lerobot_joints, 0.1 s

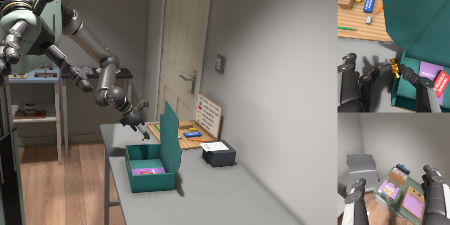R joints 37 124 -22 141 -71 -28 -121, 413 -578 559, 61 -61 -50, -51 -79 34, 126, tips 0 -75 145, 23 74 147, 0 74 147, -23 74 147. L joints 37 38 -94 113 63 -93 144, 477 189 118, 52 29 -80, 48 -88 0, 16, tips 0 20 145, 23 -87 141, 0 -14 146, -23 -87 140. Torso joints 889. Base. Camera 635 -1045 695, -5 94 -35, 99 8 8
{"right_j1.pos": 37.1, "right_j2.pos": 124.4, "right_j3.pos": -22.2, "right_j4.pos": 141.2, "right_j5.pos": -71.3, "right_j6.pos": -28.1, "right_j7.pos": -121.1, "right_grip.pos": 100, "right_thumb_x.pos": 0.0, "right_thumb_y.pos": -75.3, "right_thumb_z.pos": 145.1, "right_index_x.pos": 23.0, "right_index_y.pos": 73.7, "right_index_z.pos": 146.7, "right_middle_x.pos": 0.0, "right_middle_y.pos": 73.7, "right_middle_z.pos": 146.7, "right_ring_x.pos": -23.0, "right_ring_y.pos": 73.7, "right_ring_z.pos": 146.7, "left_j1.pos": 37.2, "left_j2.pos": 37.7, "left_j3.pos": -94.4, "left_j4.pos": 112.6, "left_j5.pos": 63.2, "left_j6.pos": -92.7, "left_j7.pos": 143.5, "left_grip.pos": 12, "left_thumb_x.pos": 0.0, "left_thumb_y.pos": 19.9, "left_thumb_z.pos": 145.0, "left_index_x.pos": 23.0, "left_index_y.pos": -86.7, "left_index_z.pos": 141.0, "left_middle_x.pos": 0.0, "left_middle_y.pos": -13.6, "left_middle_z.pos": 146.3, "left_ring_x.pos": -23.0, "left_ring_y.pos": -86.7, "left_ring_z.pos": 140.3, "t1.pos": 889.3, "forward.pos": 0.0, "left.pos": 0.0, "turn_left.pos": 0.0}

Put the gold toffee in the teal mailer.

{"right_j1.pos": 37.3, "right_j2.pos": 124.4, "right_j3.pos": -22.4, "right_j4.pos": 141.2, "right_j5.pos": -71.2, "right_j6.pos": -28.1, "right_j7.pos": -121.2, "right_grip.pos": 100, "right_thumb_x.pos": 0.0, "right_thumb_y.pos": -75.3, "right_thumb_z.pos": 145.1, "right_index_x.pos": 23.0, "right_index_y.pos": 73.6, "right_index_z.pos": 146.8, "right_middle_x.pos": 0.0, "right_middle_y.pos": 73.6, "right_middle_z.pos": 146.8, "right_ring_x.pos": -23.0, "right_ring_y.pos": 73.6, "right_ring_z.pos": 146.8, "left_j1.pos": 39.7, "left_j2.pos": 28.9, "left_j3.pos": -91.9, "left_j4.pos": 105.3, "left_j5.pos": 62.6, "left_j6.pos": -102.2, "left_j7.pos": 147.8, "left_grip.pos": 0, "left_thumb_x.pos": 0.0, "left_thumb_y.pos": 13.1, "left_thumb_z.pos": 143.1, "left_index_x.pos": 23.0, "left_index_y.pos": -83.3, "left_index_z.pos": 142.5, "left_middle_x.pos": 0.0, "left_middle_y.pos": -3.6, "left_middle_z.pos": 143.3, "left_ring_x.pos": -23.0, "left_ring_y.pos": -80.7, "left_ring_z.pos": 143.3, "t1.pos": 889.3, "forward.pos": 0.0, "left.pos": -0.1, "turn_left.pos": 0.0}
